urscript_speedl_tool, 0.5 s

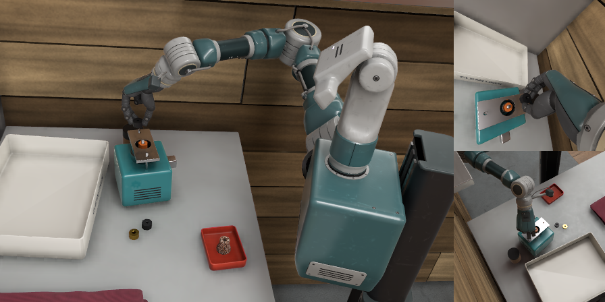R -147 747 1114, 0 100 -2, -93 1 36, 16, tips 14 30 124, 24 62 126, 5 59 124, -10 43 56, -22 42 51. Base. Camera 953, 6 59 80, 99 -11 0

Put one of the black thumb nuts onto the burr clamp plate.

speedl(in_tool([-0.029, 0.011, 0.028, 0.01, -0.01, -0.03]), a=5)
rq_move(253)
set_thumb([0.000, 0.000, 0.000])
set_index([0.000, 0.000, 0.000])
set_middle([0.000, 0.000, 0.000])
set_ring([0.000, 0.000, 0.000])
set_little([0.000, 0.000, 0.000])
set_base([0.000, 0.000, 0.000])
